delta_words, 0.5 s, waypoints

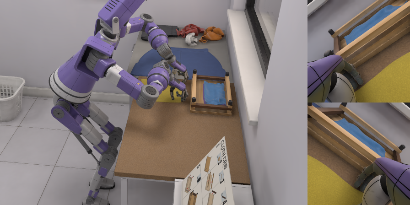R 180 1194 1948, -1 100 0, 100 1 -8, 37, tips 15 21 125, 23 73 125, 6 73 125, -10 40 66. L 196 1194 2149, -1 100 0, -100 -1 8, 38, tips 15 -20 124, 24 -73 125, 6 -73 125, -10 -40 66. Base. Camera 1209, 2 53 85, 100 -3 0

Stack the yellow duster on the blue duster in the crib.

R down 2 tipaway 0 close 25t500504499i500490500m500490500r500500500 L down 2 tipaway 0 close 13t500497499i500507500m500510500r500500500 B500500500
